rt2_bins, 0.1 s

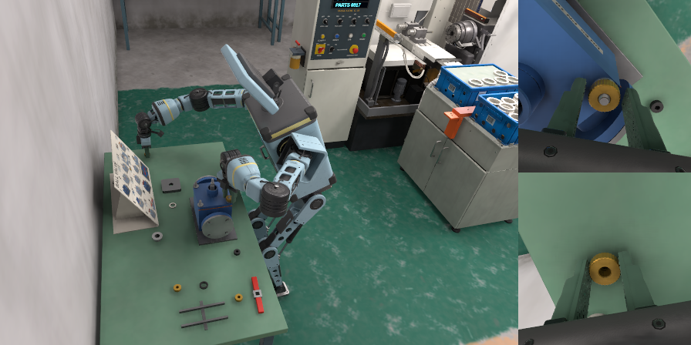R 644 -367 17, 0 0 -100, 0 100 0, 29. L 331 225 175, 0 0 -100, -56 83 0, 38. Base. Camera 649 1460 1357, -26 -73 -63, -96 28 8

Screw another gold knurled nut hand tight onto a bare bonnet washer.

0 128 128 128 128 128 128 255 128 128 128 126 128 168 167 128 128 128
